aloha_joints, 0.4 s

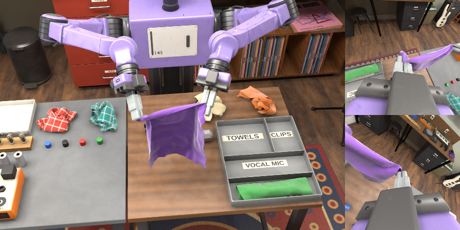R joints 131 43 71 100 -86 -66 33, 630 -142 317, 83 14 -53, 47 -69 55, 2. L joints 133 33 68 92 -72 -54 55, 631 60 318, 74 -34 -57, -42 -91 1, 6. Torso joints 616. Base. Camera 1461 -80 1177, -69 4 -72, 8 100 -2
[2.316, 0.574, 1.180, 1.599, -1.264, -0.935, 0.956, 0.07, 2.281, 0.748, 1.244, 1.742, -1.500, -1.154, 0.584, 0.02, 0.616, 0.000, 0.000, 0.000]

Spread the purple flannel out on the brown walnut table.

[2.315, 0.573, 1.180, 1.598, -1.265, -0.934, 0.955, 0.05, 2.281, 0.747, 1.243, 1.742, -1.500, -1.155, 0.585, 0.03, 0.616, 0.000, 0.000, 0.000]
